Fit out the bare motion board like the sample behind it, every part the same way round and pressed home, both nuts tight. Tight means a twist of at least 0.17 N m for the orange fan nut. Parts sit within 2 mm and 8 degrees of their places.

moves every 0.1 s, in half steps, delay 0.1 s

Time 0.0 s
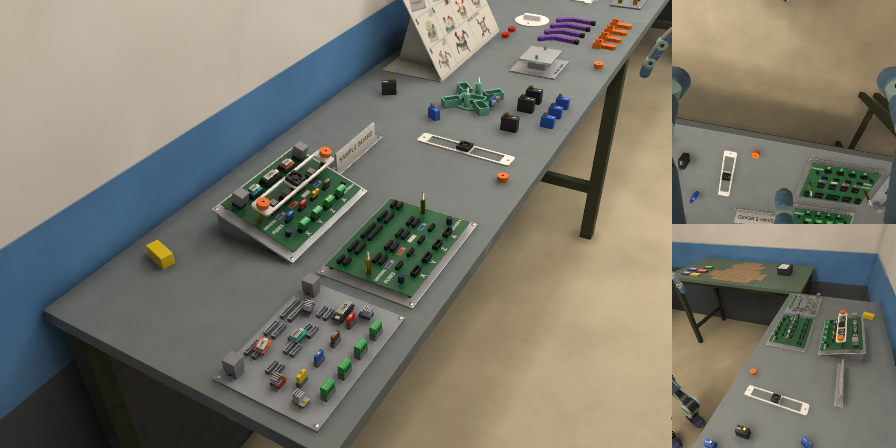C536 R645626528500600501424501435142t500418647i571541647m429541647e730578511

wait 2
B501503500
B502506500
B504509500
B505512500
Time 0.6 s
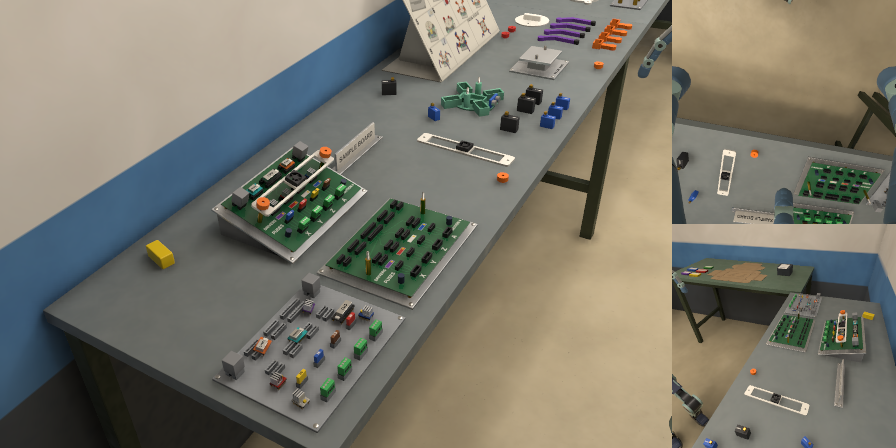C536 R644626527500600501424501435142t500418647i571541647m429541647e728578510

B505515500
B506518500
B507520500
B508522500
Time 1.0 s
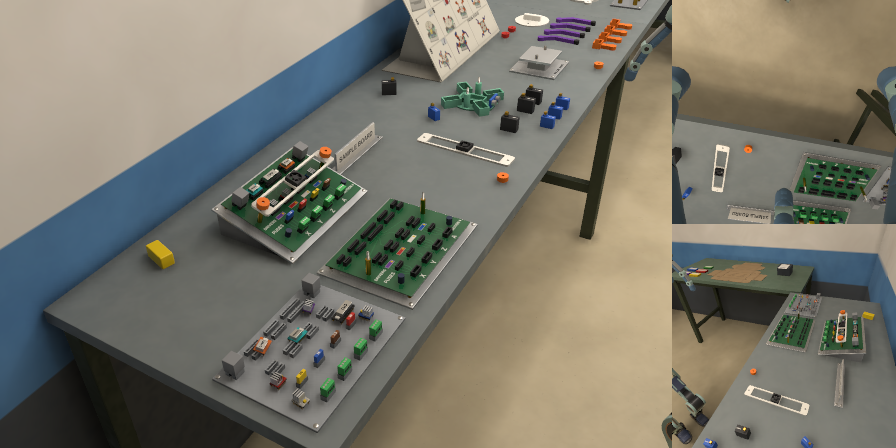C536 R637626524500600501424501435142t500418647i571541647m429541647e722578508

B509524500
B510527500
B511529500
B512531500
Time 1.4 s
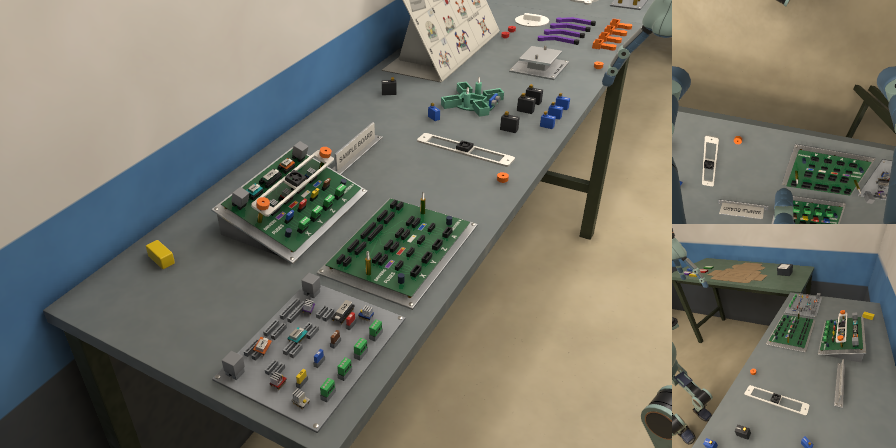C536 R626626520500600501424501435142t500418647i571541647m429541647e711578504

B512533500
B512534501
B513535501
B514536500
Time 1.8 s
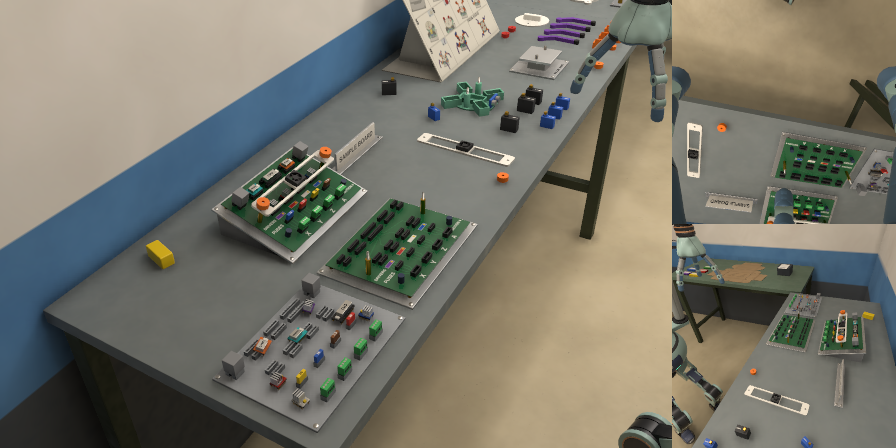C536 R611626515500600501424501435142t500418647i571541647m429541647e697578498

B514537500
B514539500
B514539500
B515539500
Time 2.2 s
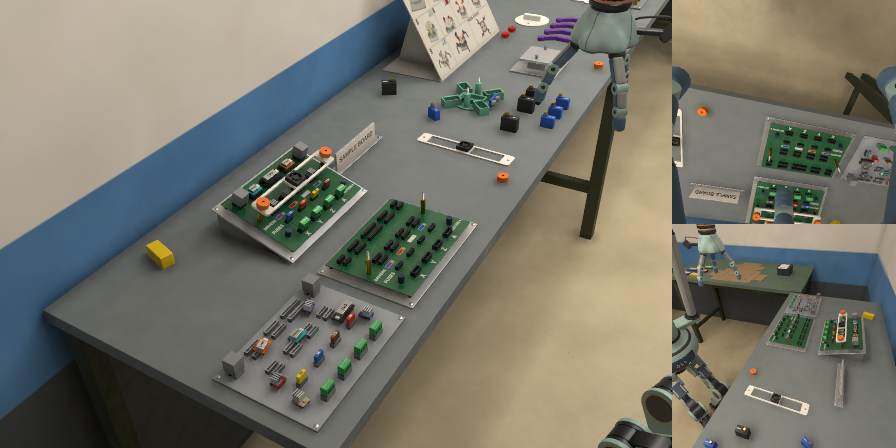C536 R594626509500600501424501435142t500418647i571541647m429541647e681578492

B515539500
B515540500
B514539500
B514538500
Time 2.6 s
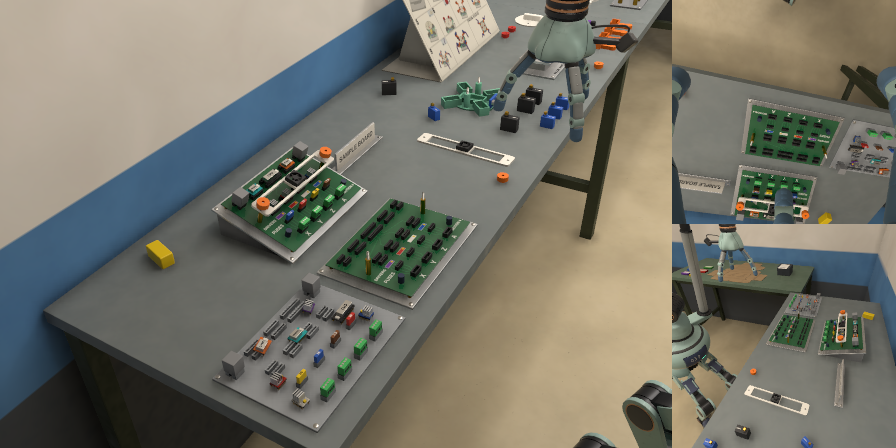C536 R577626502500600501424501435142t500418647i571541647m429541647e663578486

B514537500
B514537500
B513535500
B512533500
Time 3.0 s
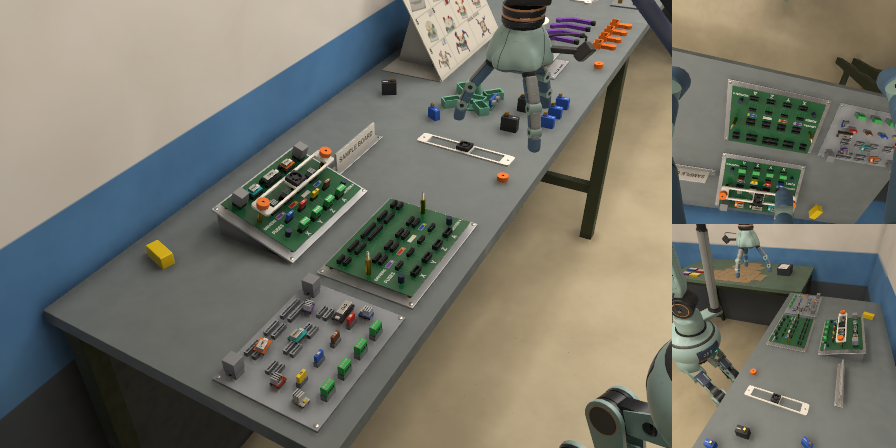C536 R560626496500600501424501435142t500418647i571541647m429541647e647578480

B512532501
B511531501
B510529500
B510526500
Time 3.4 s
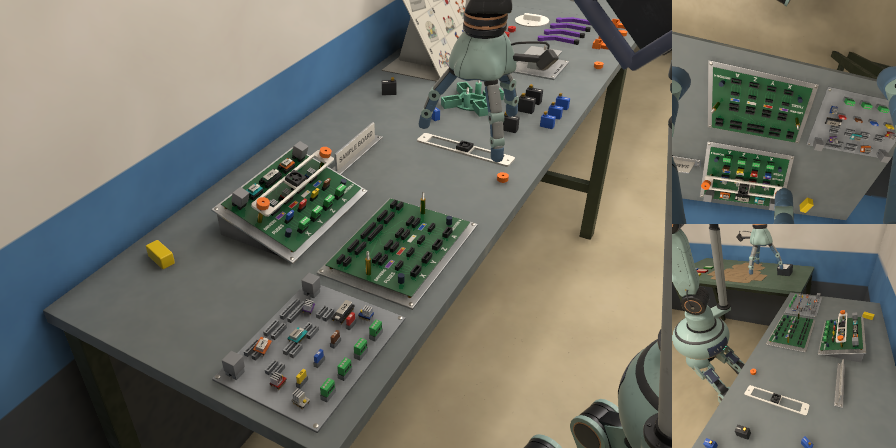C536 R548626491500600501425501434142t500418647i571541647m429541647e633578475

B509524500
B508522500
B507519500
B506516500
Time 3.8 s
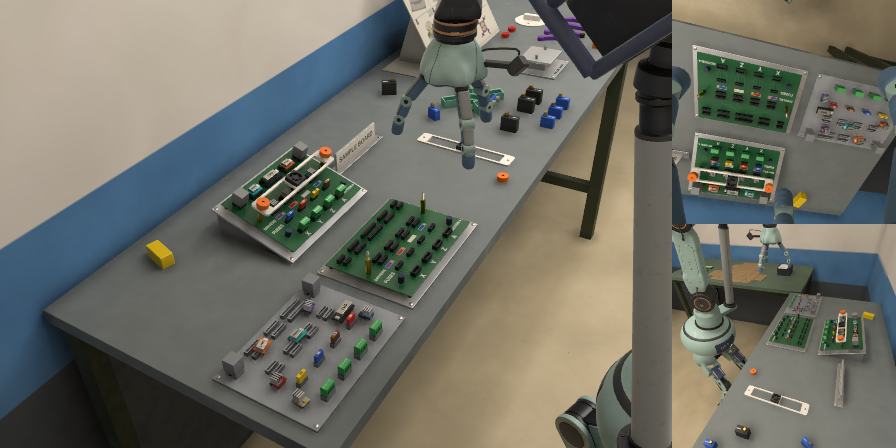C536 R536626487500600501424501434142t500418647i571541647m429541647e622578470

B505514500
B504511500
B503508500
B502505500
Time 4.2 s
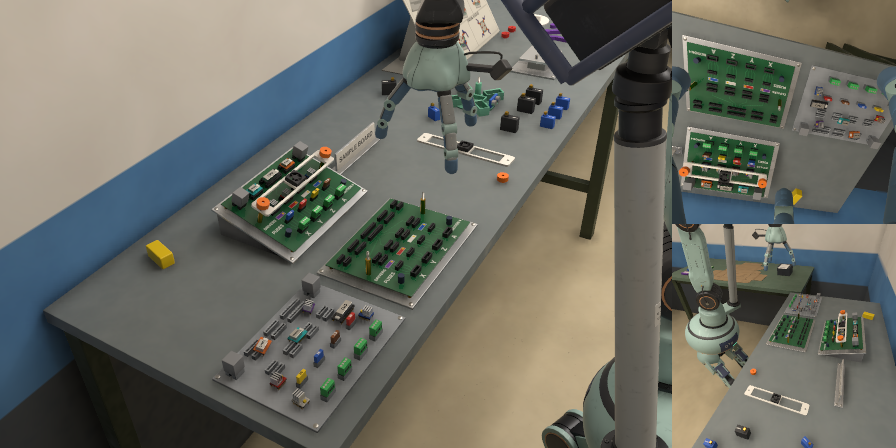C536 R530626485500600501425501434142t500418647i571541647m429541647e615578468

hold
hold
hold
Rt500503500i496498500m504498500
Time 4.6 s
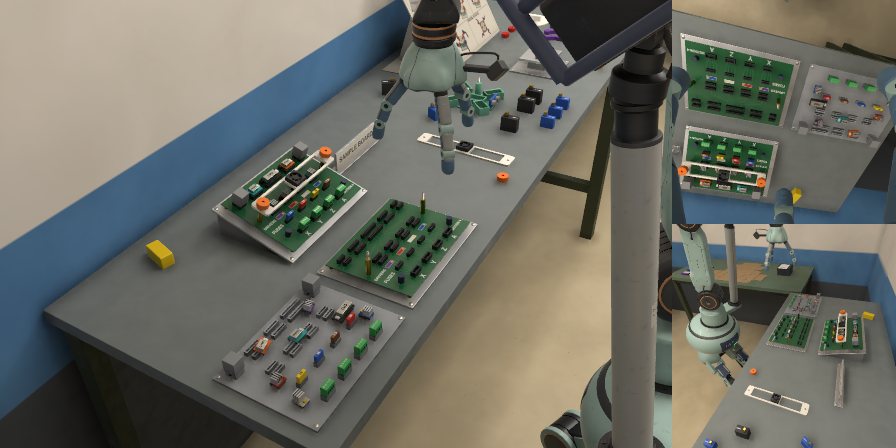C536 R530626484500600501425501434142t500418647i571541647m429541647e614578468

Rt500515504i484491504m516491504
Rt500527507i475486506m525486506
Rt500527505i475486504m525486504
Rt500520502i475486501m525486501
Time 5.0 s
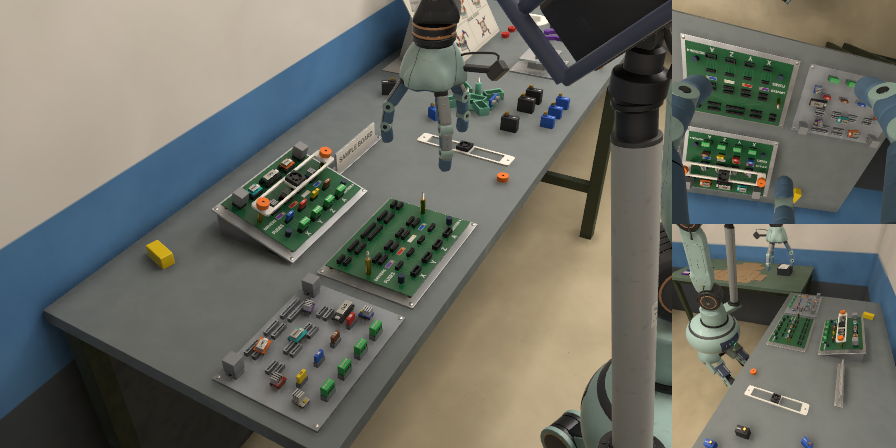C536 R530626484500600501425501434108t500437652i553531651m447531651e614578468

Rt500511499i475486498m525486498
Rt500510498i479487498m521487498
Rt500511497i482489498m518489498
Rt500514495i483490497m517490497
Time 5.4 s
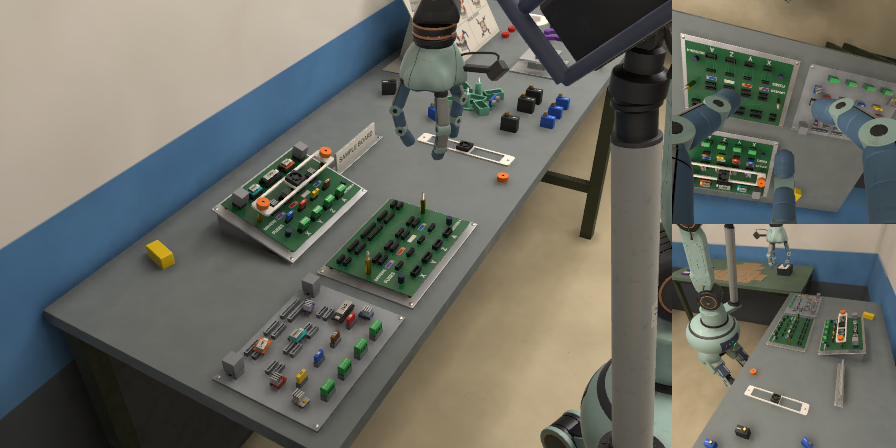C536 R530626484500600501425501434053t500456651i526515650m474515650e614578468

Ri483490496m517490496
Ri487492496m513492496
hold
R497498500500502500500m504498498
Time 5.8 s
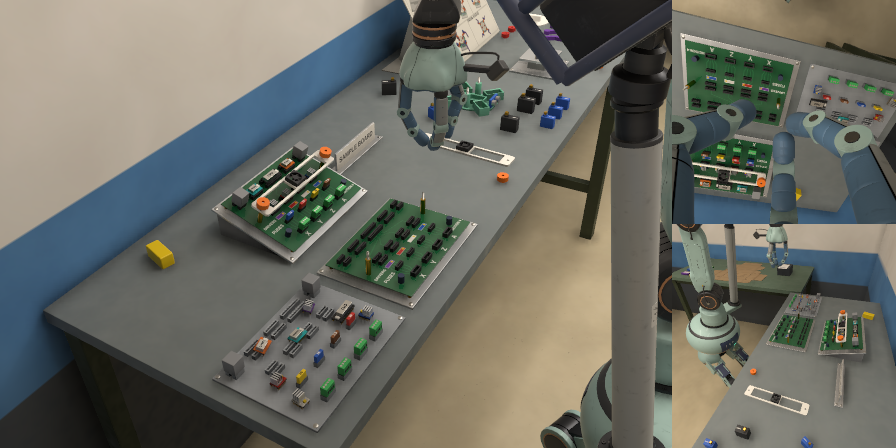C536 R530626484500600501425501434020t500467647i509505647m491505647e614578468

R484492493500512500500i498499499
R464488485500524500500
R435496476498540501500
R409510466498554504500
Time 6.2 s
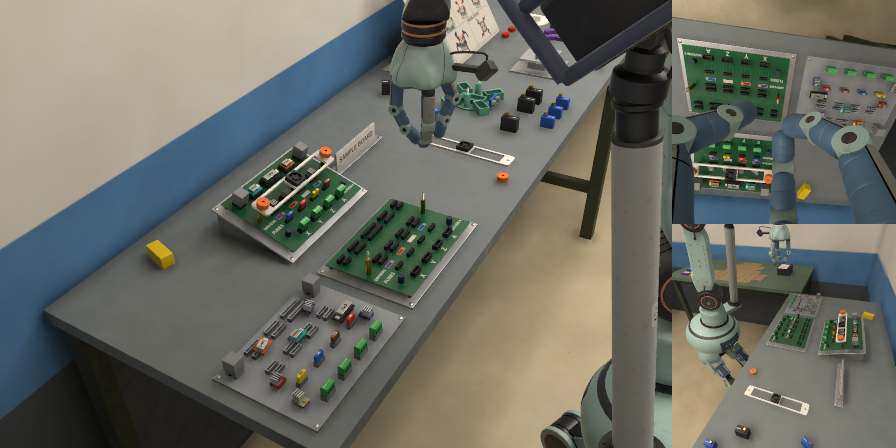C536 R524625482500600501417501445016t500468647i507503646m493503646e610578468

R394526461498562504500
R392536458497564503500
R393550459497564503500
R398562463498560504500
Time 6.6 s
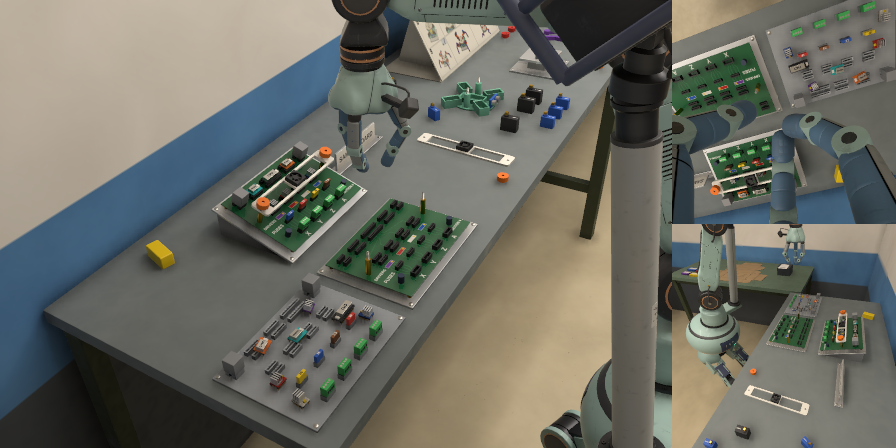C536 R502631473498600500401498488016t500468647i507503646m493503646e591582469

R406572466498556504500
R415582467497550503500
R424596472497544503500
R435606476498540504500
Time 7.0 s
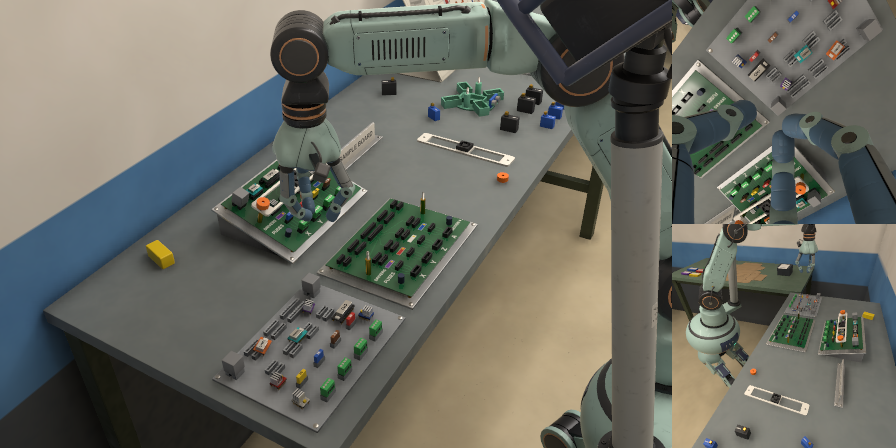C536 R482647466497600499404497529016t500468647i507503646m493503646e572590467

R449614483498534504500
R460618487498528504500
R472616492498520501500
R485610494498512501500
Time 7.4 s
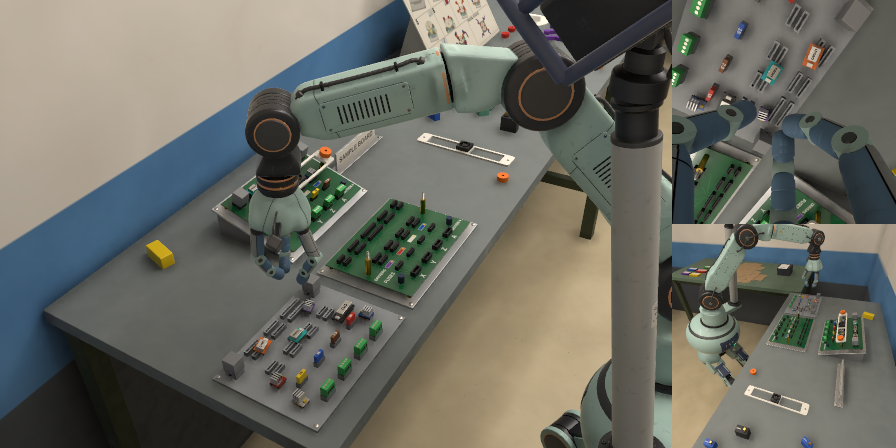C536 R471672462495600499414496551016t500468647i507503646m493503646e561597465

R493594498
R497568500
R498538501
hold
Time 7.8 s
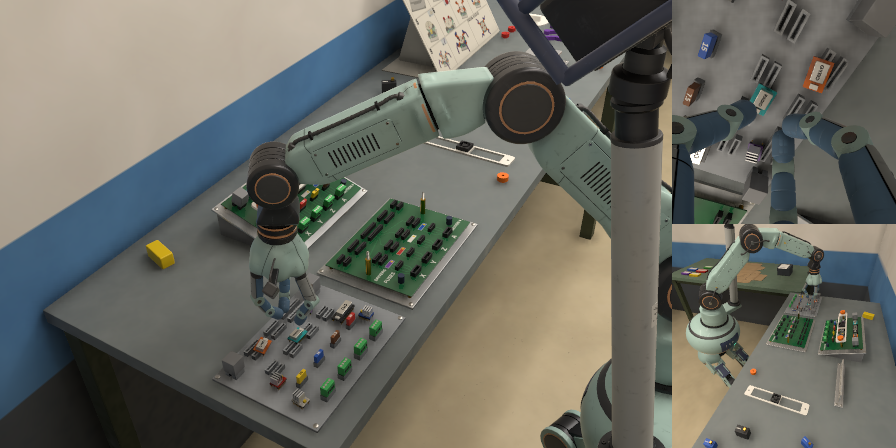C536 R469690461495600499416496554016t500468647i507503646m493503646e556602465

hold
hold
R500500500
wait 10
R502504499502500499500
R507518496505502496500
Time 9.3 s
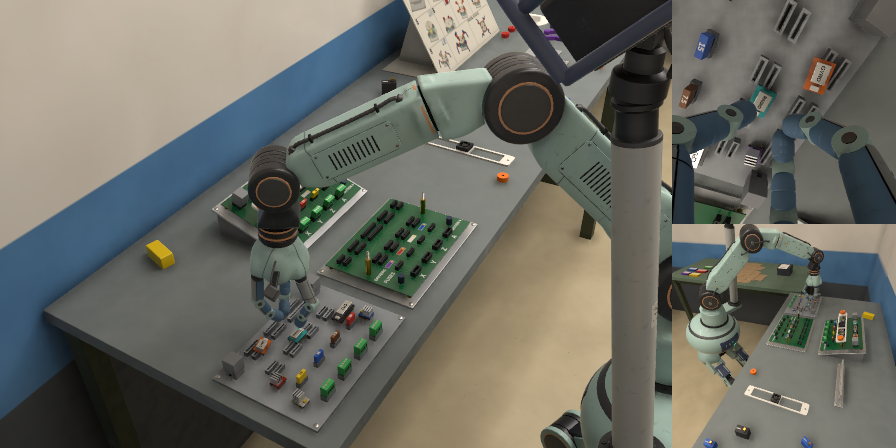C536 R469691461495600499416496554016t500468647i507503646m493503646e556602466

R513532494509504495500
R509536495
R503530497503500497500
R500516500
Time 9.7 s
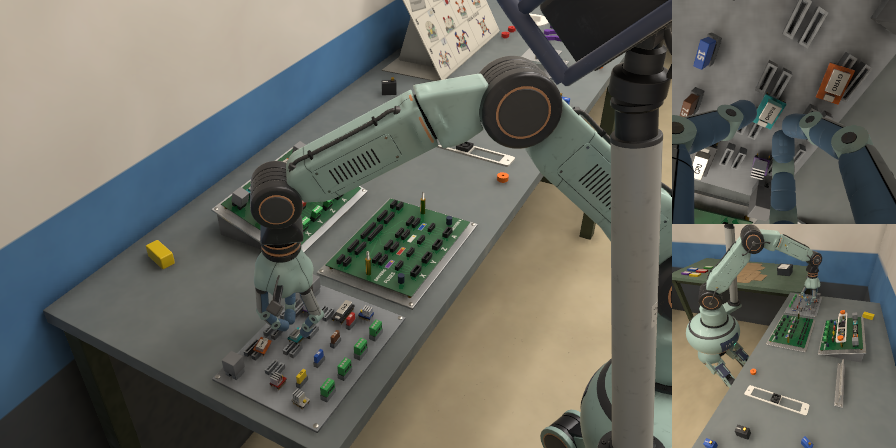C536 R471695461497600503416496555016t500468647i507503646m493503646e555603464

R500504500500500500500
hold
hold
Rt500506500i496499501m503499501
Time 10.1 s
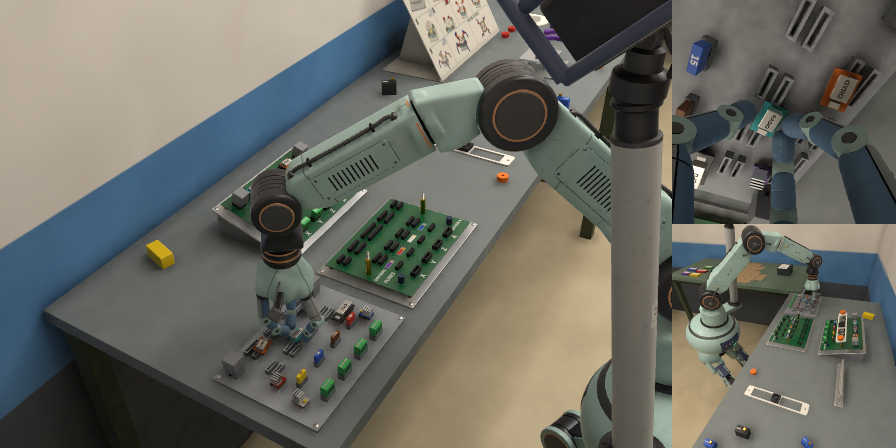C536 R472698461498600504416496555016t500468647i507503646m493503646e554604464

hold
Rt500506499
Rt500506500i497499499
Rt500506500
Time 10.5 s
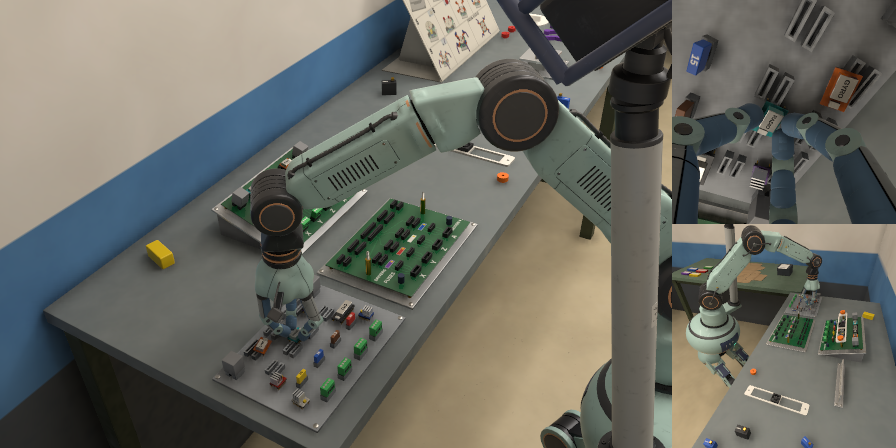C536 R471698461498600504416496555011t500474647i506503648m493503648e554604464

hold
Rt500504498i491495495m509496495
Rt500508496i485492491m515492491
Rt500512494i480489486m520489486
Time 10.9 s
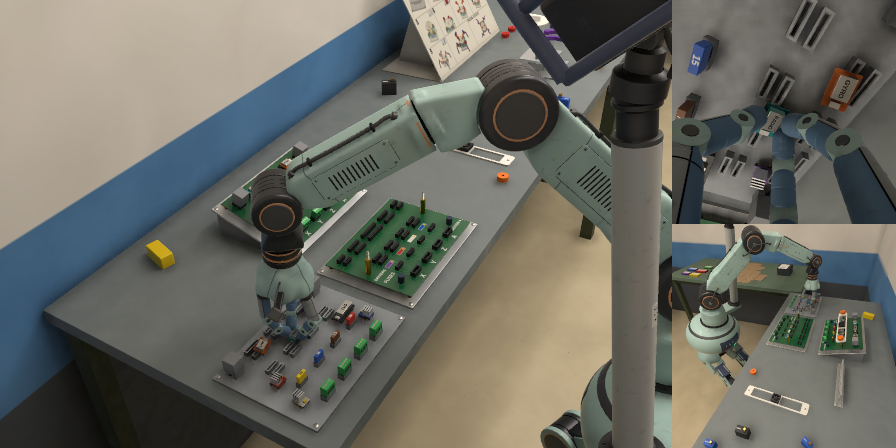C536 R472698461498600504416496555008t500477647i506503648m494503648e554604464

Rm519490487
Rt500512495i480489486m519490487
hold
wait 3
R500496500
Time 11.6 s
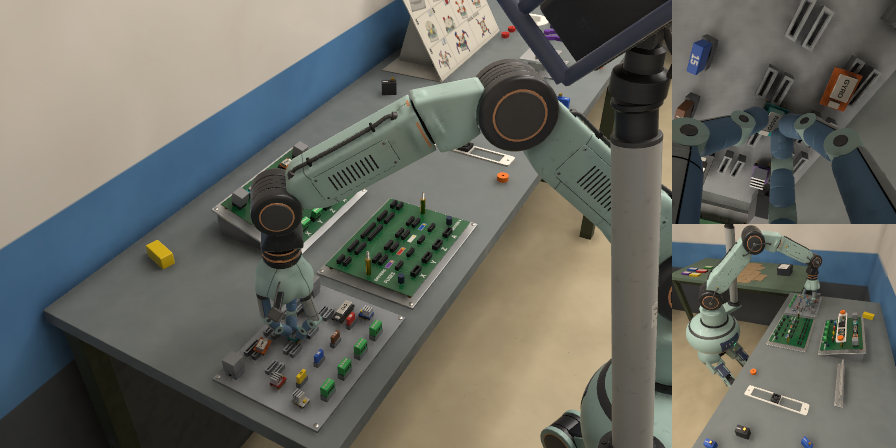C536 R471698461498600504416496555006t500478646i505501647m495501647e554604464

R500492500
R500486500
R500482500t500509496i482493489m517493489
R500486500t500504499i488496494m512496494
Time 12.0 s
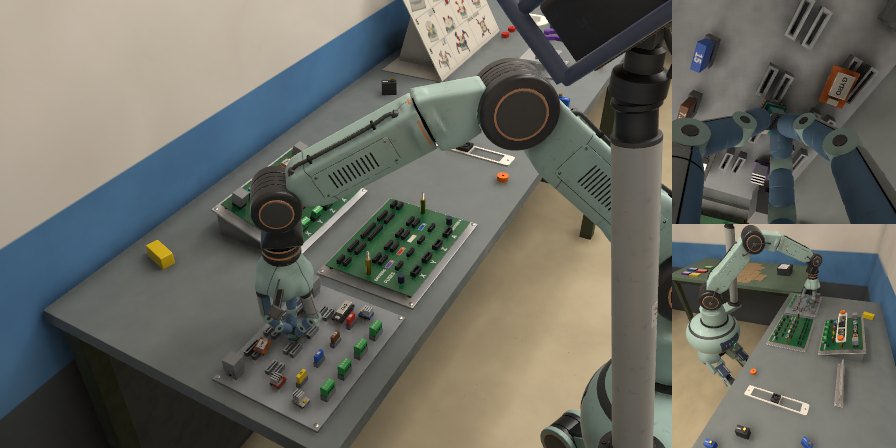C536 R471697461498600504416496555005t500479645i505500647m495500647e554603464

Rt500502499i490497495m510497495
hold
Rt500503499i489496494
hold
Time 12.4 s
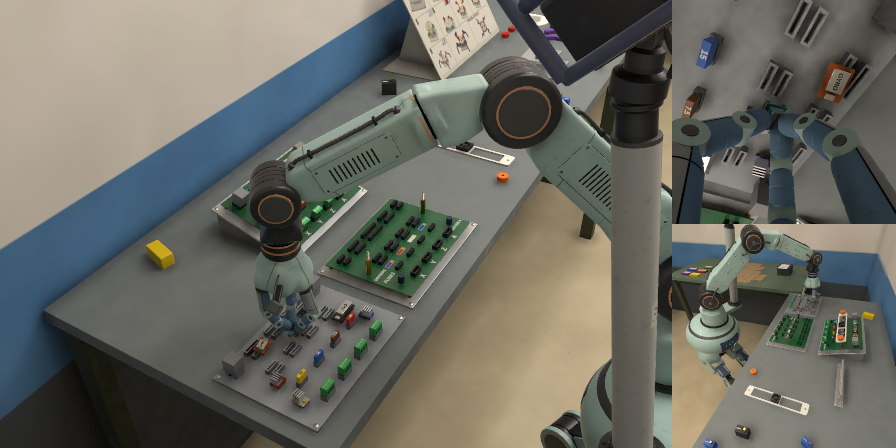C536 R471695461498600504416496555005t500479645i505501648m494501647e555603464

R500504500
R500508500
R500510500
R500508500
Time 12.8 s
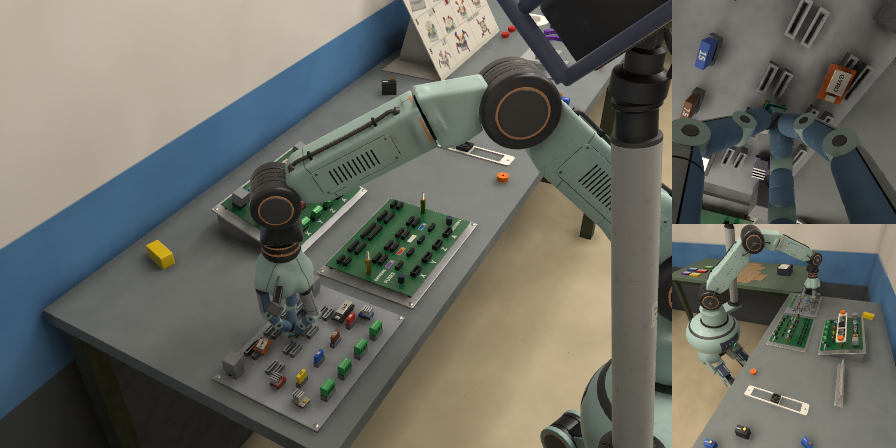C536 R471696461498600504416496555005t500479646i505500648m494501647e555603464

hold
R500502500
R500502500
hold
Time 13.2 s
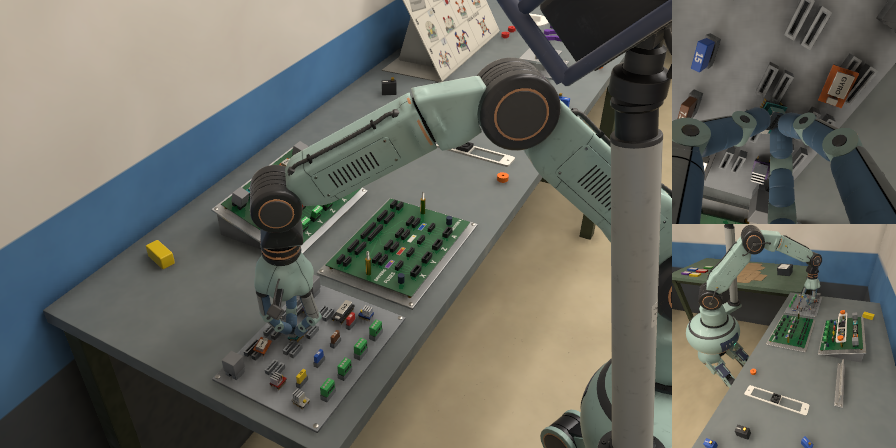C536 R471697461498600504416496555005t500479646i505500648m494501647e554604464

hold
Rt500494500i502504500m498504500
Rt500495498
Ri502504500
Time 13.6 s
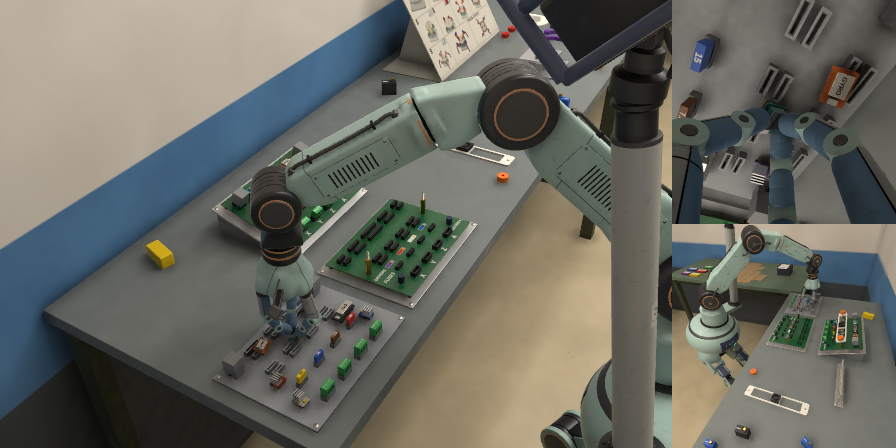C536 R471697461498600504416496555008t500477645i506502648m493502647e554604464

Rt500492500i500501499m502501498
Rt500493502i499500498m502499498
Ri498499498m502499498
hold
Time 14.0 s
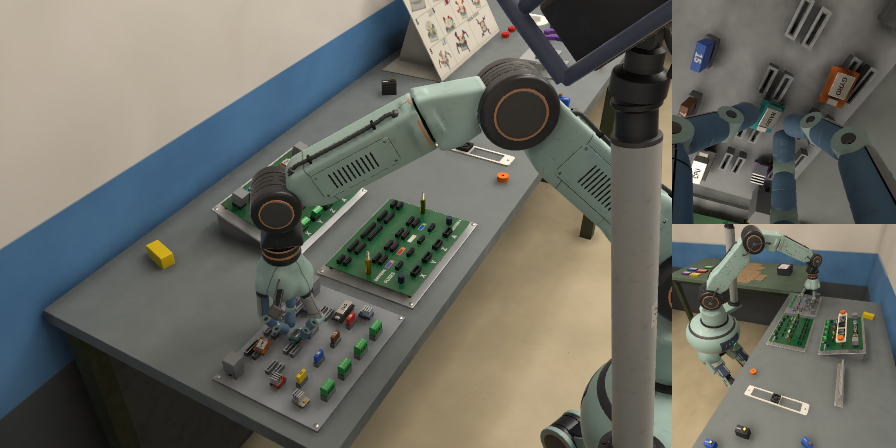C536 R471697461498600504416496555015t500469645i507504647m493504646e554604464

Rt500500501
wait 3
R498478501496500495500
R496460501492500491500
R494472502487500482500
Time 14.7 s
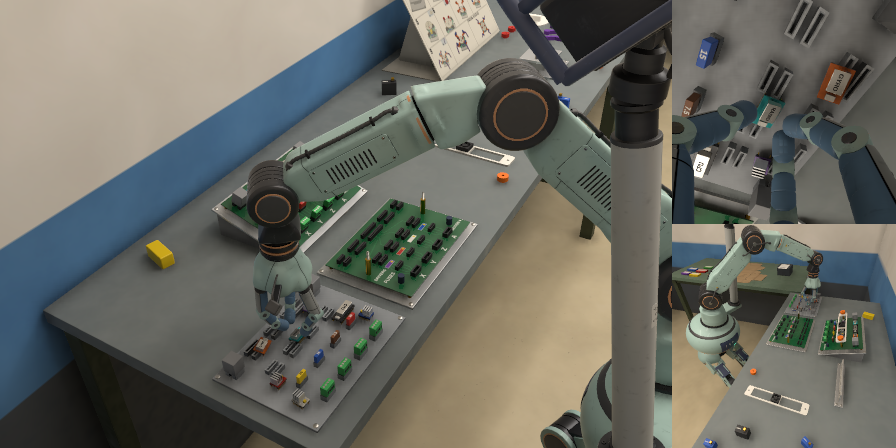C536 R471694461500600502416499555016t500468647i507504646m493503646e554604464

R493492504482500476500
R494502502487500482500
R498502501
hold
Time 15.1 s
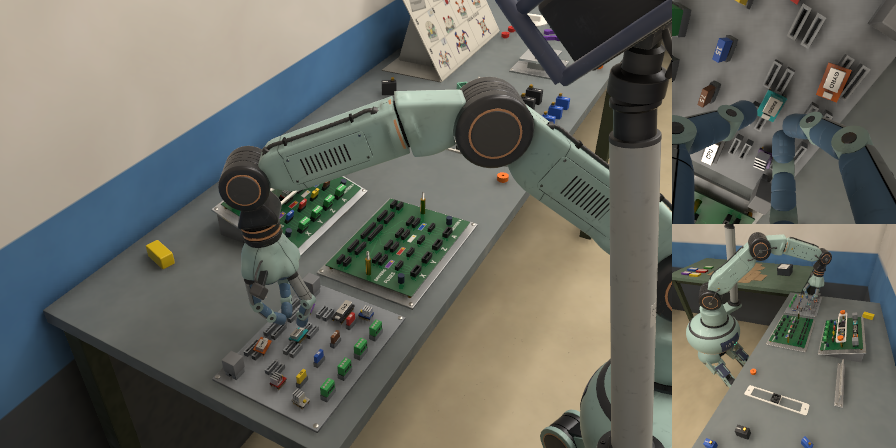C536 R470692461513599493417515554016t500468647i507504646m493503646e548611466

hold
hold
hold
R504518499506498510500
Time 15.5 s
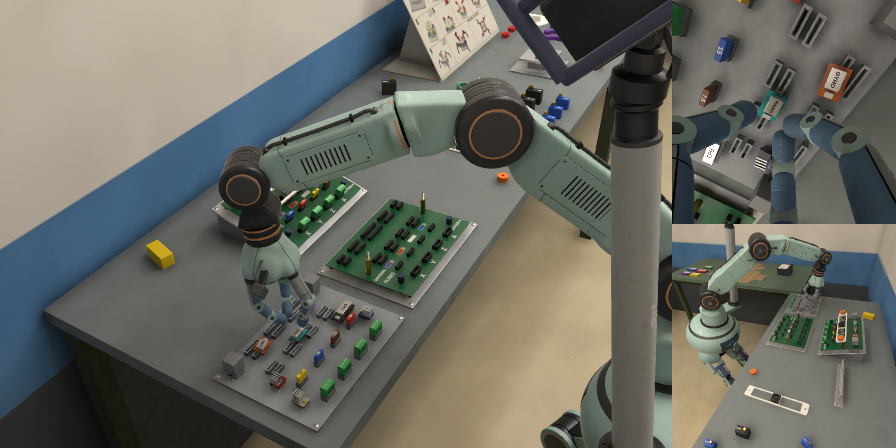C536 R471692461513599493417515554016t500468647i507504646m493503646e548611466

R507534496511496519500
R507530496507498515500
R504524499
R500516500
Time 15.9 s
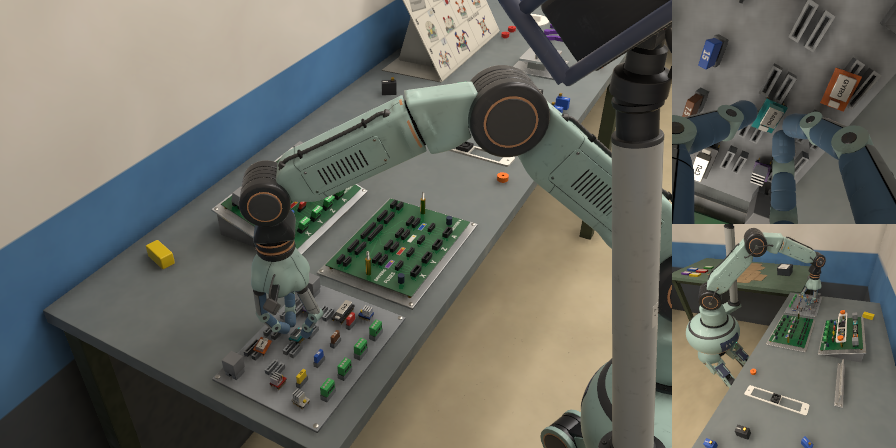C536 R472697461504600498416504553015t500468647i507504646m493503646e552607465

hold
hold
hold
Rt500505500i496498500m503499501
hold
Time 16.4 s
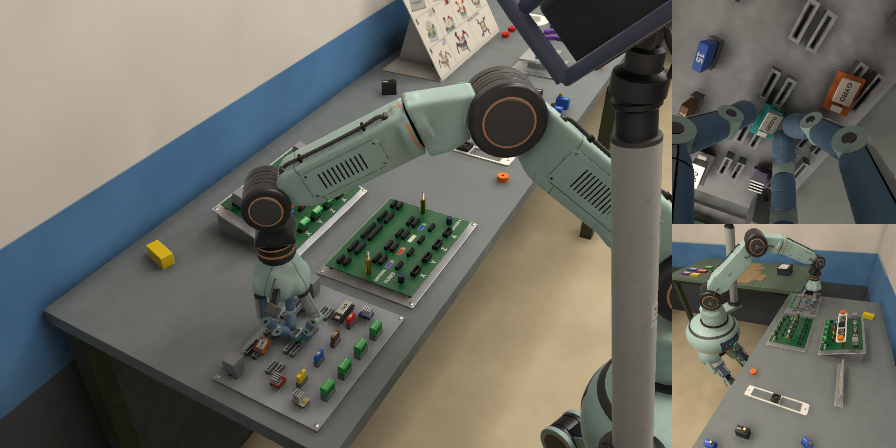C536 R472699461504600498416504553015t500468647i507504646m493503646e551607465

Rt500505500
Rt500505500i497499499m503499499
Rt500505500
Rt500505500
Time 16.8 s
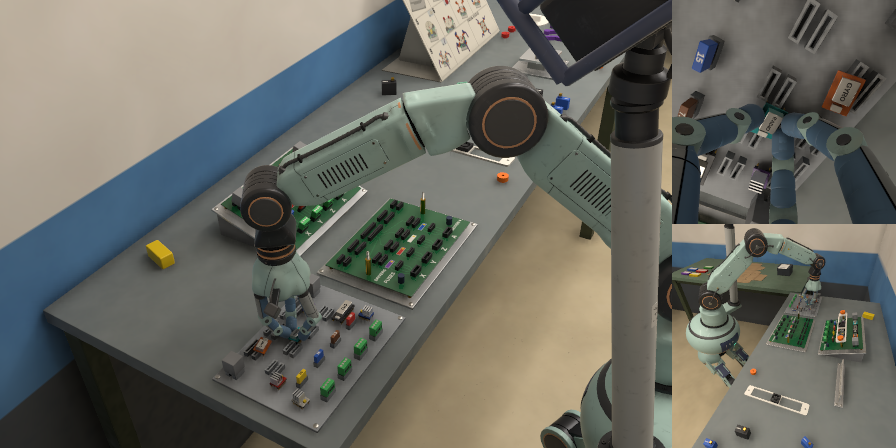C536 R472699461504600498416504553010t500475647i507503648m493503648e551607465

Rt500503499i494497497m506497497
Rt500508496i487494492m513493492
R500496500t500512494i482490488m518490488
R500490500t500513494i481490487m519490487
